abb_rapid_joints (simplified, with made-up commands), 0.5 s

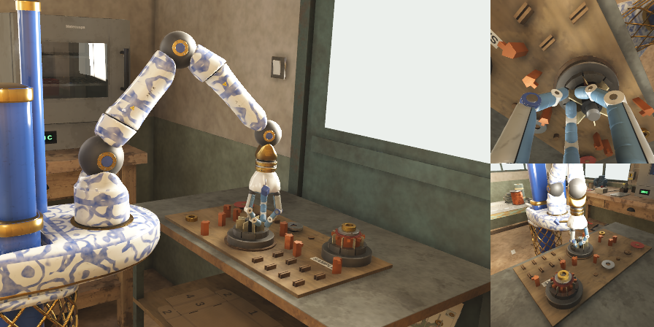R joints 9 30 -18 109 13 43 -145, 462 -174 80, -1 0 -100, -36 93 0, 15, tips 0 -16 146, 15 5 143, -14 6 144. Torso joints 531. Base. Camera -486 -1284 583, 60 76 -23, 79 -61 5
MoveAbsJ [8.7,30.4,-18.2,108.8,13.1,43.3,-145.0], v10, fine, tool0;
g_MoveTo 14.8;
Set_thumb [0.0,-15.7,146.4];
Set_index [15.1,4.6,142.9];
Set_middle [-13.6,5.7,143.5];
Set_torso [531.4];
Set_base [0.0,0.0,0.0];

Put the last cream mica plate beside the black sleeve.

MoveAbsJ [4.7,25.1,-19.6,107.3,10.5,49.8,-140.5], v100, fine, tool0;
g_MoveTo 31.8;
Set_thumb [0.0,-26.9,146.4];
Set_index [22.3,11.7,145.9];
Set_middle [-23.9,12.7,145.7];
Set_base [0.2,0.0,0.0];
